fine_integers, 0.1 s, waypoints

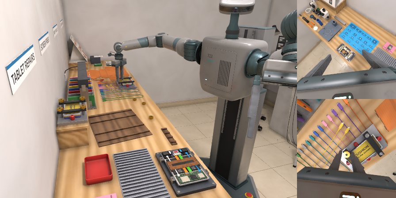R 267 -828 820, 0 0 -100, -93 -37 0, 36. L 576 538 1103, 41 25 -88, 52 -85 0, 128. Base. Camera 1042 697 1361, -53 -76 -39, -82 57 1
26743,-82838,82034,25944,-17692,-67,3646,57636,53802,110344,-28099,-7893,-7149,12800,0,0,0

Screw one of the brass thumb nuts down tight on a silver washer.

26762,-82863,81997,28978,-12098,-71,2443,57641,53846,110378,-28099,-7894,-7153,12800,-7,-28,2
